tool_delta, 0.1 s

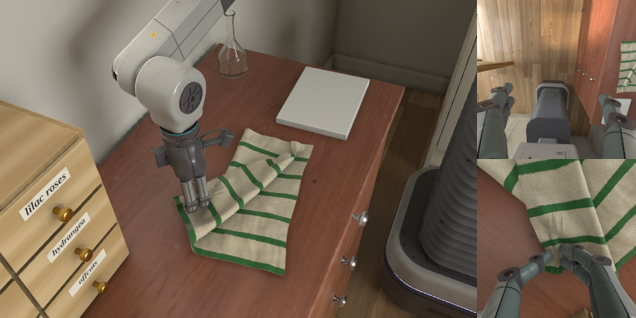R -109 616 518, 0 100 0, 39 0 -92, 11, tips 0 -16 146, 12 12 147, -12 13 146. L 400 276 346, 0 100 0, -89 0 45, 126, tips 0 75 145, 12 -74 147, -12 -74 147. Camera 634, -3 71 70, 100 4 0

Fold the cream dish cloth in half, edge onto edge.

R500504504500500500490t500507499i500495500m500495500 L500500500500500500500
